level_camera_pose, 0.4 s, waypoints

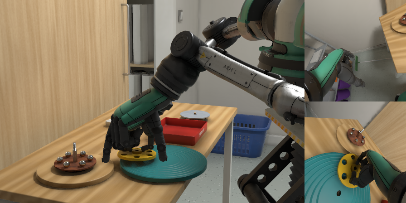R -49 453 1172, 1 100 0, -100 1 -3, 14, tips 17 27 107, 17 66 107, 6 45 63, -10 43 56, -22 42 51. L -36 289 732, 0 100 0, 100 0 5, 64, tips 15 7 124, 15 -100 125, 6 -44 74, -10 -40 66, -21 -39 60. Base. Camera 1292, 0 25 97, 100 1 0
R488613543501600500400501497014t500500500i500500500m500500500r500500500l500500500 L491572433500600500600500505064t500500500i500500500m500500500r500500500l500500500 B500500500

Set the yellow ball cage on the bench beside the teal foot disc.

R488618543501600500400501497000t501505498i501495498l501499501 Lm500500499
